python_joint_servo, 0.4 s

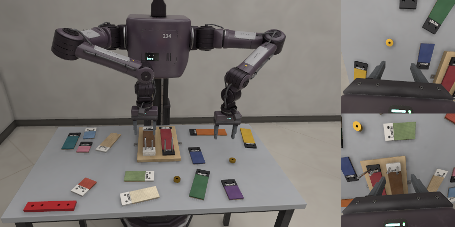R joints 97 24 -115 125 -68 -8 10, 317 -68 973, 1 -1 -100, -4 -100 1, 70. L joints 100 73 -125 126 -67 -12 -41, 336 294 951, 1 -1 -100, -1 -100 1, 70. Torso joints 839. Base. Camera 1238 -56 1553, -88 10 -47, 9 100 3
right.servo_j([1.694, 0.415, -2.008, 2.176, -1.193, -0.131, 0.181])
right.gripper.move(0.070)
left.servo_j([1.741, 1.272, -2.174, 2.200, -1.170, -0.217, -0.717])
left.gripper.move(0.070)
torso.move(0.839)
base.move(0.000, 0.000, 0.000)

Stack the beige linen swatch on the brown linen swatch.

right.servo_j([1.727, 0.786, -2.114, 2.385, -1.194, -0.238, 0.139])
left.servo_j([1.741, 1.274, -2.174, 2.201, -1.170, -0.218, -0.718])
